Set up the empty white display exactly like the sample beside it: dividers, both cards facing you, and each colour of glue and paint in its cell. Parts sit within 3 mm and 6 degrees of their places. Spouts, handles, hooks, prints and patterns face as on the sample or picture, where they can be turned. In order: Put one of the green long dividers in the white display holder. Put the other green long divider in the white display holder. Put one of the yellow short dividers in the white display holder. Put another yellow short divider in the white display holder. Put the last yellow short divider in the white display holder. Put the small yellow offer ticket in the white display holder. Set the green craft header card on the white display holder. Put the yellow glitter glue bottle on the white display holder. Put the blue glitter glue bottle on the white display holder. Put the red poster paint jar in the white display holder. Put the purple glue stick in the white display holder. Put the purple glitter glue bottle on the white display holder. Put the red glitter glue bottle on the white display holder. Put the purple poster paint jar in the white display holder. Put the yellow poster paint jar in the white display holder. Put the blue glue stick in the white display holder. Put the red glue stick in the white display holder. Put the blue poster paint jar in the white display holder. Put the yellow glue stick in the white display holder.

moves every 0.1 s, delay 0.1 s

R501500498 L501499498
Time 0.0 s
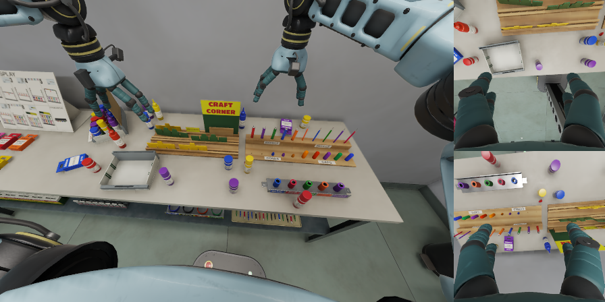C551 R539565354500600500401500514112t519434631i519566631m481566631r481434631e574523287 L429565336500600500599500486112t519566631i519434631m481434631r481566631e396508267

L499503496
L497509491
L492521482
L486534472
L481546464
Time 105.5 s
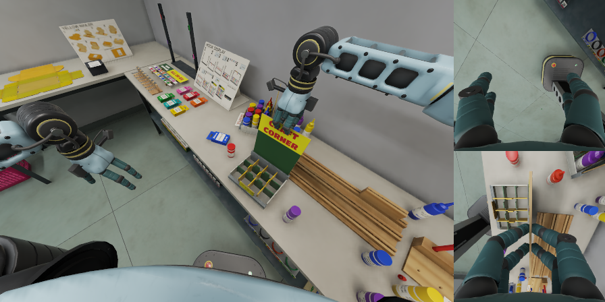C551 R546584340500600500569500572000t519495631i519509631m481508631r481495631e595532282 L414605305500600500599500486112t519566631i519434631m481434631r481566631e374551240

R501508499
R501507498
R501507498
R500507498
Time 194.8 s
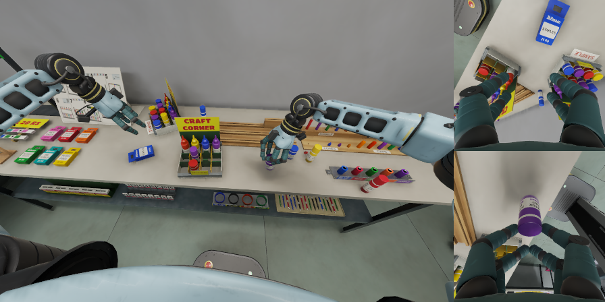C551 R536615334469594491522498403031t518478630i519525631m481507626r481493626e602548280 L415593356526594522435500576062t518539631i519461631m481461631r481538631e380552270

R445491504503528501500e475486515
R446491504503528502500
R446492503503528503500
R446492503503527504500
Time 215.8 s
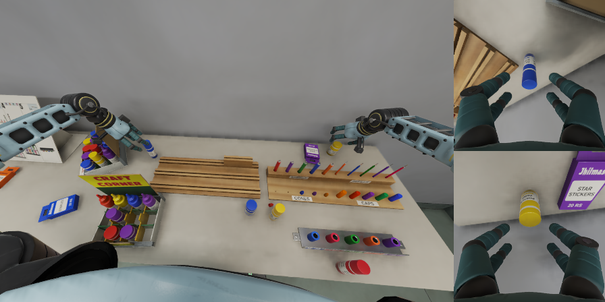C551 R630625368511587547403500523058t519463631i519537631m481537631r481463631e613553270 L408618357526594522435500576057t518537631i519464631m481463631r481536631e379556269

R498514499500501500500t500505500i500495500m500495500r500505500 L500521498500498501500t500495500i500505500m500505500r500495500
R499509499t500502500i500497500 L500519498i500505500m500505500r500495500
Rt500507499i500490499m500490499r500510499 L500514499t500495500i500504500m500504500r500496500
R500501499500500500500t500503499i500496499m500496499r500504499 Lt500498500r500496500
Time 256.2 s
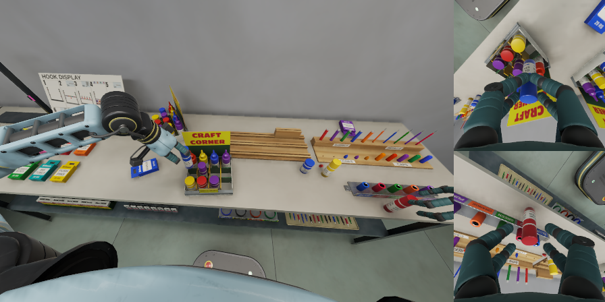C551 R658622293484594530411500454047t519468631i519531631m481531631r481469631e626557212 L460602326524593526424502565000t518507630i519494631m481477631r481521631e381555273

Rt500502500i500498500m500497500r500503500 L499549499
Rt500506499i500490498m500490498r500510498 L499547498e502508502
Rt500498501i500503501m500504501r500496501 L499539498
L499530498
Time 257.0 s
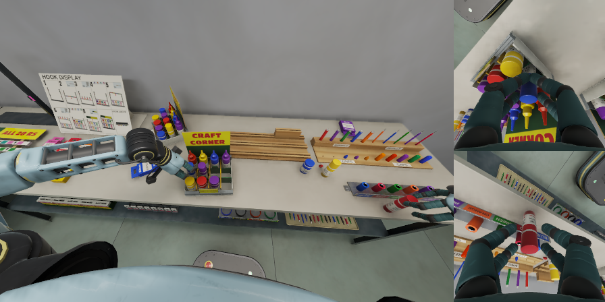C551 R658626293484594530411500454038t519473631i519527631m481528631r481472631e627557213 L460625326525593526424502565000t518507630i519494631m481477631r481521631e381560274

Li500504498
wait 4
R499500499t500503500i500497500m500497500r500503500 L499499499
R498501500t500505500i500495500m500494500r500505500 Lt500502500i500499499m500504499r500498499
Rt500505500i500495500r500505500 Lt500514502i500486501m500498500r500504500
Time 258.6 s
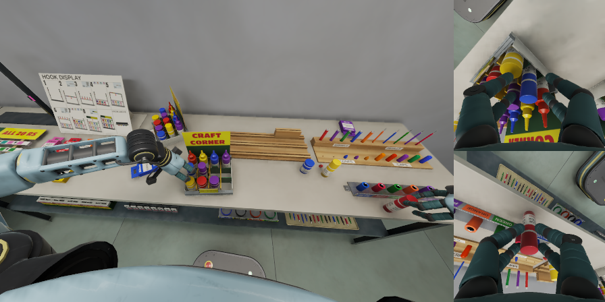C551 R657626293484594530411500454013t519486631i519515631m481522632r481477632e627557213 L460625326525593526424502565048t518532631i519468631m481470631r481530631e381560274

Rt500505500i500495500
Rt500505500i500495500 Lt500499500i500501500
Rt500505500i500495500
Ri500495500
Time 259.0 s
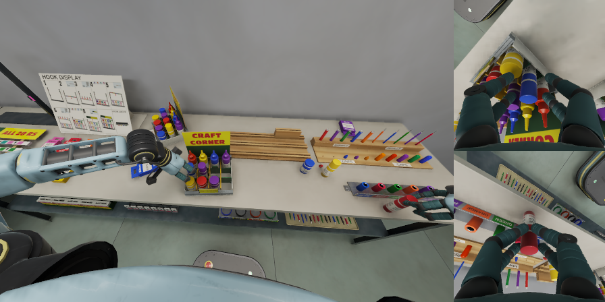C551 R657626293484594530411500454001t519492631i519510631m481522632r481477632e627557213 L460625326525593526424502565046t518531631i519469631m481469631r481530631e381560274

Rt500503498i500496498m500493498r500507498
Ri500496497
hold
R499498499
R499496499
R499493499
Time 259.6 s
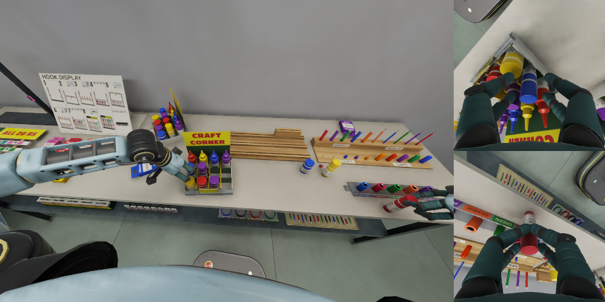C551 R657626293484594530411500454000t519495630i519508630m481521631r481478631e627557213 L460625326525593526424502565045t518531631i519469631m481469631r481530631e381560274

R500489499
R499486499
R499484499
R499488499
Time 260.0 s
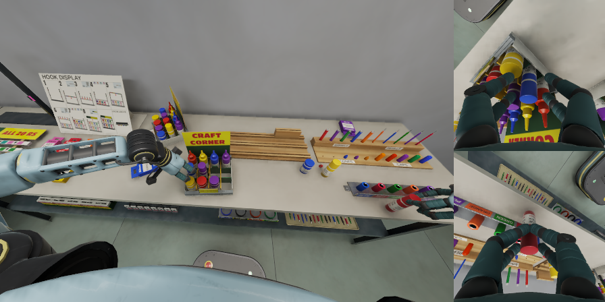C551 R657623293484594530411500454000t519495630i519508630m481521631r481478631e626557212 L460625326525593526424502565045t518531631i519469631m481469631r481530631e381560274

R499492499
hold
hold
hold
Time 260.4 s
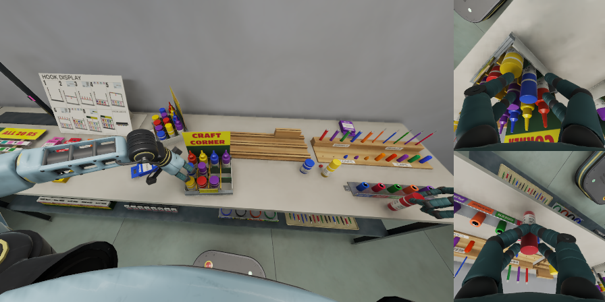C551 R657621293484594530411500454000t519495630i519508630m481521631r481478631e626557212 L460625326525593526424502565045t518531631i519469631m481469631r481530631e381560274

hold
hold
hold
hold
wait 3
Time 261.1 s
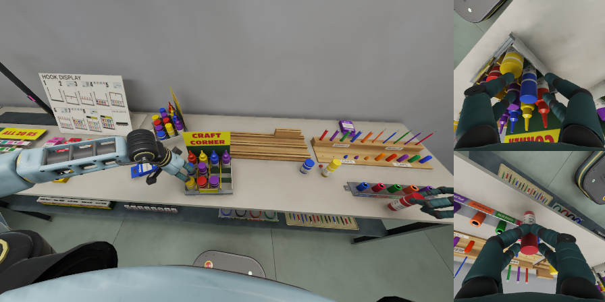C551 R657621293484594530411500454000t519494630i519508630m481521631r481478631e626557212 L460625326525593526424502565045t518531631i519469631m481469631r481530631e381560274

hold
hold
hold
hold
Rt500501500
Ri500497499
hold
Rt500502499i500496499
hold
hold
hold
hold
hold
hold
hold
hold
hold
hold
hold
hold
hold
hold
hold
hold
hold
hold
hold
hold
hold
hold
Ri500497498
hold
hold
Ri500497499
hold
Rt500502499i500496499
hold
hold
hold
hold
hold
hold
Ri500497498
hold
hold
Ri500497499
hold
hold
hold
Ri500496499
hold
hold
hold
hold
hold
Ri500497498
hold
hold
Ri500497499
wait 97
R495492500501499500500 L499493500
R488486502e498505494 L499484499
R470481505 L496469498
R452479507500498500500 L492455496
R436481509500497500500 L484445493
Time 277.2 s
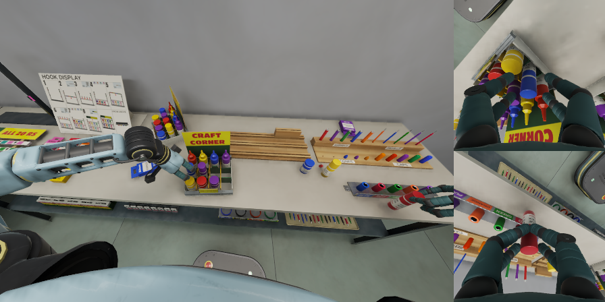C551 R654618294484594531412500453000t519494630i519508630m481521631r481478631e626558210 L460621326525593526424502565045t518531631i519469631m481469631r481530631e381559273

R427483509500496500500 L476440490
R422485508500496500500e497503492 L469440486
R421486507500496500500e498503495 L466442484
R420487506500496501500e499503499 L465447484
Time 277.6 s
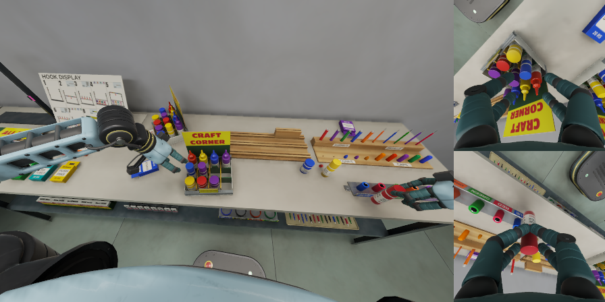C551 R635613297484594530413501451000t519494630i519508630m481521631r481478631e625559206 L455604323525593526424502565045t518531631i519469631m481469631r481530631e378553266

R420487506500496501500e502498505 L468454485
R419488505500495501500e503497511 L474465488
R419488505500495501500 L482476492
R419488505500495501500 L488485495
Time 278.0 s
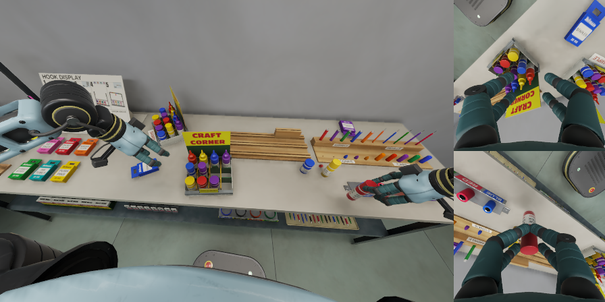C551 R611609299483594529415501448000t519494630i519508630m481521631r481478631e625559207 L445590319525593526424502565045t518531631i519469631m481469631r481531631e375550255

R420488504500496501500 L493491497
R420488504500496501500
R420488505500496501500
R420488506500495502500
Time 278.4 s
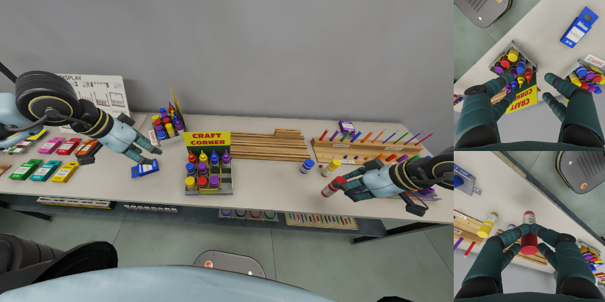C551 R588606301482594529417502444000t519494630i519508630m481521631r481478631e627556215 L442586318525593526424502565045t518531631i519469631m481469631r481531631e375549252

R420488507500495502500
R420488508500495502500
R420488509500496501500e485467579
R420488511500496501500e475466582
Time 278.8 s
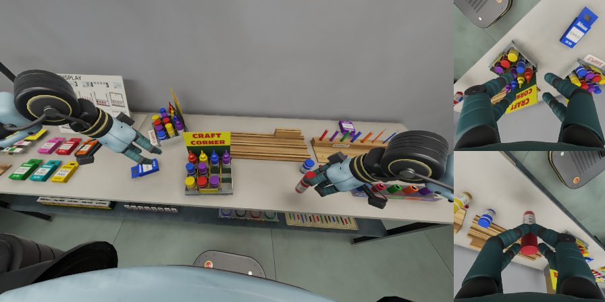C551 R564603303481594528420501440000t519494630i519508630m481521631r481478631e628548233 L442586318525593526424502565045t518531631i519469631m481469631r481531631e375549251

R420488513500496501500e465466582
R421488515500496501500e457469578
R422488517500496501500e449473573
R422488520500496501500e443477567
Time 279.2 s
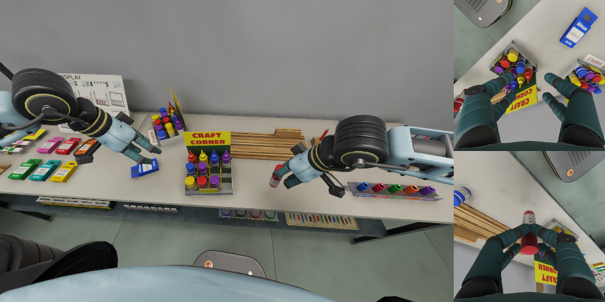C551 R541599307480594527422501437000t519494630i519508630m481521631r481478631e619538257 L442586318525593526424502565045t518531631i519469631m481469631r481531631e375549251

R423488523501495502500e438483560
R424487526501495502500e435487553
R425488528501495502500e434492546
R427490531e434497540
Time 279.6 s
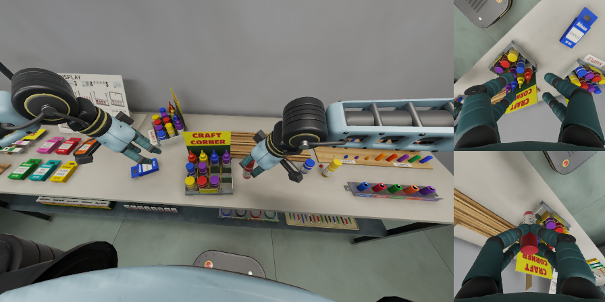C551 R518595313479594526425501434000t519494630i519508630m481521631r481478631e602531277 L442586318525593526424502565045t518531631i519469631m481469631r481531631e375549251

R432493531501497501500e435500533
R445498527e446503524
R460503520501498501500
R476506512 L501499498
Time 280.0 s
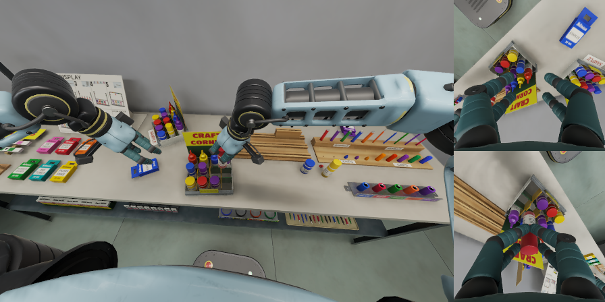C551 R498593323478594525427501431000t519494630i519508630m481521631r481478631e583530287 L442586318525593526424502565045t518531631i519469631m481469631r481531631e375549251

R488506507
R496505503
hold
hold
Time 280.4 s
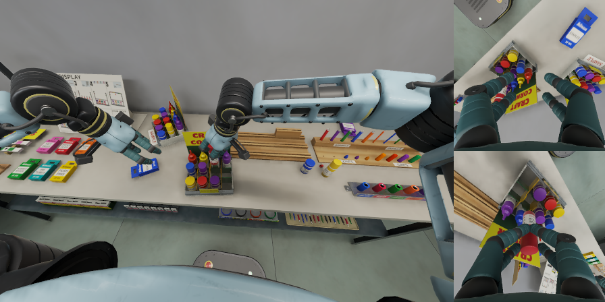C551 R492595326477594525428501431000t519494630i519508630m481521631r481478631e577532290 L442586318525593526424502565045t518531631i519469631m481469631r481531631e375549251

R500500499
hold
hold
hold
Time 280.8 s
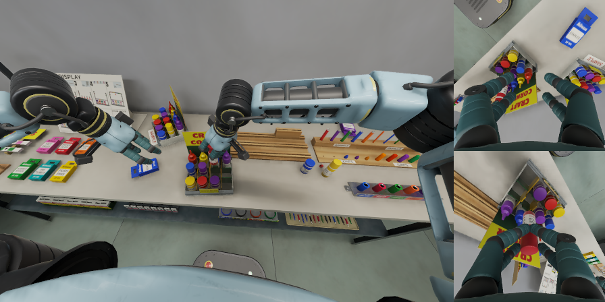C551 R491595326477594525428501431000t519494630i519508630m481521631r481478631e577532290 L442586318525593526424502565045t518531631i519469631m481469631r481531631e375549251

hold
R502499498 L502499499
L503499499
hold
R502500499
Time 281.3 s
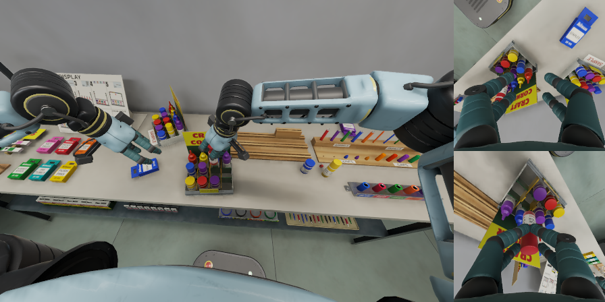C551 R491595326477594525428501431000t519494630i519508630m481521631r481478631e577532290 L443586318525593526424502565045t518531631i519469631m481469631r481531631e375549251

hold
hold
hold
hold
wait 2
